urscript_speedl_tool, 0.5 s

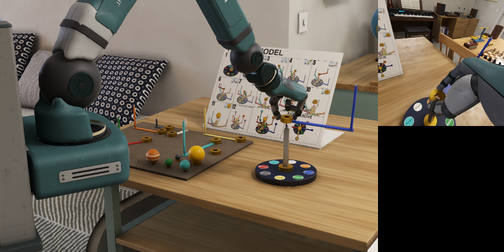R 238 388 1376, 0 87 50, 100 0 -1, 14, tips 16 26 124, 15 66 125, 6 44 63. Base. Camera 1372, -1 29 96, 100 3 0

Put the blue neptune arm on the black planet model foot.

speedl(in_tool([-0.013, 0.003, 0.030, 0.00, 0.00, 0.00]), a=5)
rq_move(254)
set_thumb([-0.003, -0.001, 0.000])
set_index([0.000, 0.000, 0.000])
set_middle([0.000, 0.002, -0.002])
set_base([0.000, 0.000, 0.000])
